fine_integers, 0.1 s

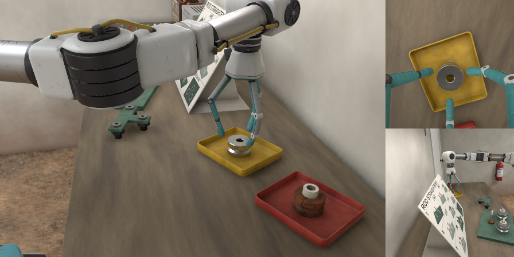R 619 -458 57, 0 0 -100, 70 -71 0, 71, tips 0 -42 199, 37 21 199, -36 21 199. Base. Camera 72 -1002 465, 53 71 -46, 80 -60 0
61924,-45819,5657,-29019,-11965,-14,7131,0,-4186,19928,3660,2111,19930,-3627,2130,19907,0,0,0

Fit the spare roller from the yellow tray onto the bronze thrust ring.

62134,-45776,3169,-29023,-11963,-9,7172,0,-4194,19846,3672,2108,19923,-3614,2133,19910,10,5,-2
